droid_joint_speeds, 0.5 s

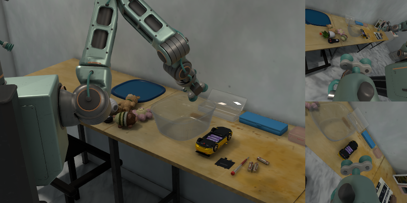R joints 141 7 -85 139 -60 16 94, 317 -583 282, 53 -42 -74, 21 -78 59, 40. L joints 130 36 49 91 -3 -55 124, 570 88 404, -9 -84 -53, -93 -12 35, 40. Torso joints 636. Camera -1006 -375 901, 90 -3 -44, -6 -100 -5

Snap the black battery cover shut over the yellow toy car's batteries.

[-0.65, 0.17, 0.31, -0.28, 0.30, 0.22, -0.18, 0.00, 0.00, 0.00, 0.00, 0.01, 0.00, 0.01, 0.00, 0.00, 0.001]
